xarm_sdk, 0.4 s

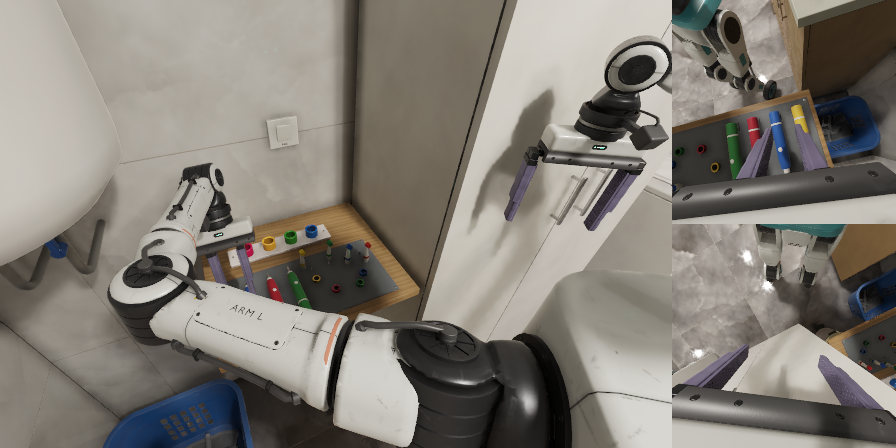R 441 7 270, 0 0 -100, 0 100 0, 128. L 289 595 75, -32 -26 -91, -50 86 -7, 41. Base. Camera -83 301 631, 75 16 -64, 21 -98 0
right.set_servo_cartesian([440.5, 7.1, 269.7, 180.0, 0.1, 180.0])
right.set_gripper_position(850)
left.set_servo_cartesian([288.8, 595.4, 74.7, -175.4, -24.1, -151.9])
left.set_gripper_position(270)
base.move(0.0, 0.0, 0.0)

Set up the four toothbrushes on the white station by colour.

right.set_servo_cartesian([440.5, 7.1, 269.6, 180.0, 0.0, 180.0])
left.set_servo_cartesian([269.0, 623.9, 60.8, -180.0, -32.9, -143.8])
